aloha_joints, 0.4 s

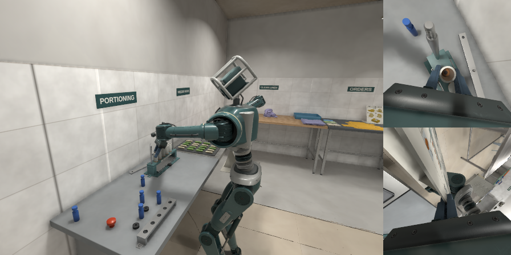R joints 58 121 -87 119 -51 92 -92, 108 -409 187, -40 61 -68, -87 -1 50, 2. L joints 84 12 -98 77 62 -93 -62, 553 84 129, 29 35 -89, 77 -64 0, 32. Torso joints 426. Base. Camera -145 1074 638, 38 -89 -25, -92 -39 1
[1.474, 0.204, -1.712, 1.351, 1.089, -1.618, -1.076, 0.29, 1.013, 2.106, -1.522, 2.071, -0.887, 1.604, -1.600, 0.02, 0.426, 0.000, 0.000, 0.000]

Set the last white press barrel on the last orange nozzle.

[1.473, 0.208, -1.712, 1.355, 1.088, -1.618, -1.075, 0.43, 1.012, 2.106, -1.521, 2.071, -0.887, 1.606, -1.598, 0.00, 0.426, 0.000, 0.000, 0.000]
